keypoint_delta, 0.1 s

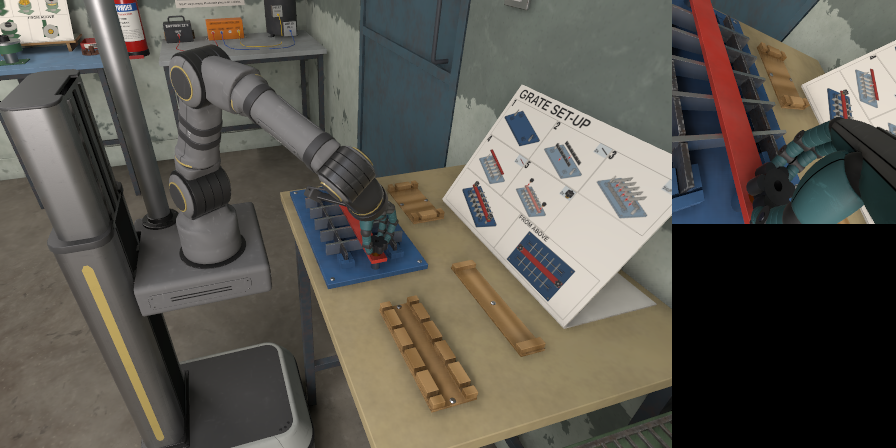R 71 478 635, 0 100 0, 63 0 77, 32, tips 12 16 104, 20 61 105, 5 60 105. Base. Camera 1408, 0 57 82, 100 1 0

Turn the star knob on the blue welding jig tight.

R500500500506500518495500483t502522495i499488498m500490497
